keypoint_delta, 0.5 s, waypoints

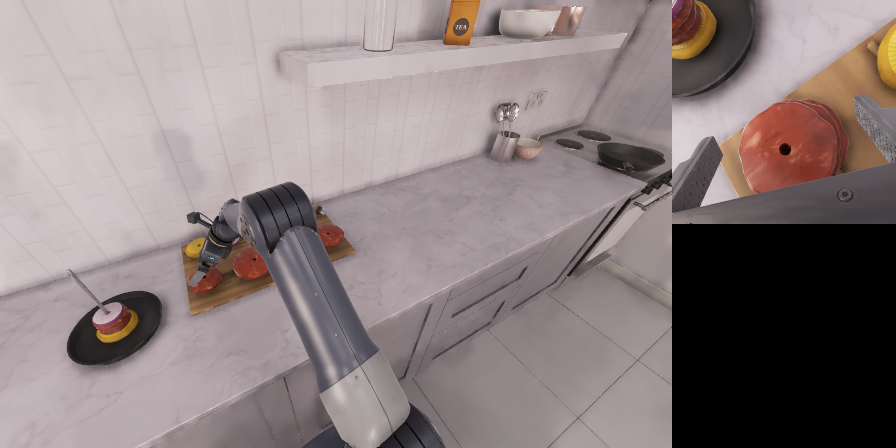R -396 605 547, -64 77 -8, -12 1 99, 109. Base. Camera 701, 0 63 77, 100 0 0

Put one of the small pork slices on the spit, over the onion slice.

R506527493 B500500500
